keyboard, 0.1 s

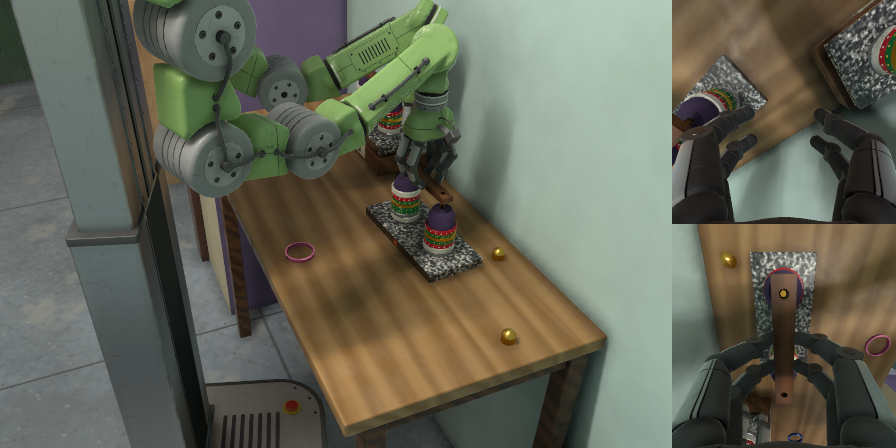R 161 665 1097, 0 100 0, -89 0 -45, 18, tips 18 -17 146, 18 18 146, -18 17 146, -18 -18 146. L 166 677 1276, 0 100 -1, 28 1 96, 65, tips 19 41 147, 18 -41 147, -18 -40 147, -18 41 147. Base. Camera 1617, -1 58 82, 100 2 0

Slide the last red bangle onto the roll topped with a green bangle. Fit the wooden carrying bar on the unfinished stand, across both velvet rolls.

R> f2 x15
